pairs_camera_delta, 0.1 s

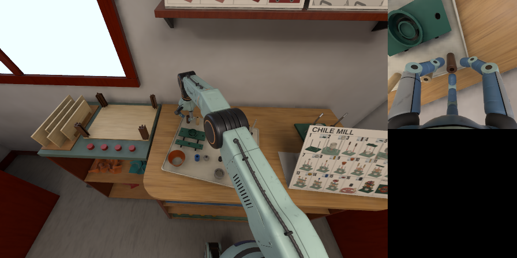R -36 -75 889, -3 56 83, -43 -75 50, 36, tips 0 -26 147, 22 13 146, -22 13 146. Base. Camera 701, 0 -63 -77

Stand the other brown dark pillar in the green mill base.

position x=+0 y=+0 z=+0 grip=-8 thumb thumb_x=+0 thumb_y=+5 thumb_z=+0 index index_x=-4 index_y=-2 index_z=+0 middle middle_x=+4 middle_y=-2 middle_z=+0 | base forward=+0 left=+0 turn_left=+0.0
